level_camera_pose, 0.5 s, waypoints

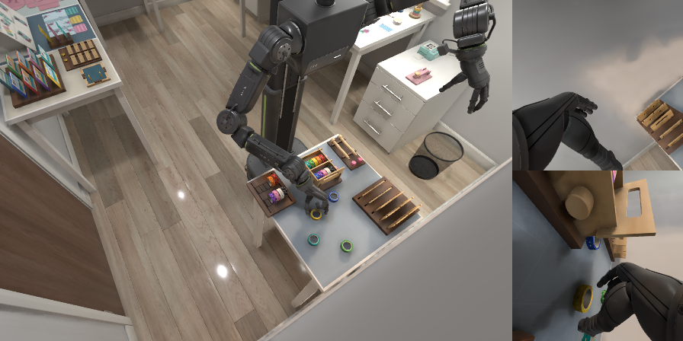R 240 957 427, 1 74 -67, 100 0 1, 39, tips 13 4 105, 12 74 105, 5 37 62, -8 34 56, -18 33 50. L 585 549 599, 0 100 0, -53 0 85, 81, tips 13 10 103, 18 -89 104, 3 -90 105, -11 -90 102, -24 -88 86. Base. Camera 986, 1 84 54, 100 -1 0
R560739357501574433600500501039t500500500i500500500m500500500r500500500l500500500 L646637400500600500447500585081t500500500i500500500m500500500r500500500l500500500 B500500500

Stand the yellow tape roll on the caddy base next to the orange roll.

R560743357501574433600500501011t500508500i500487500m500499500l500500499
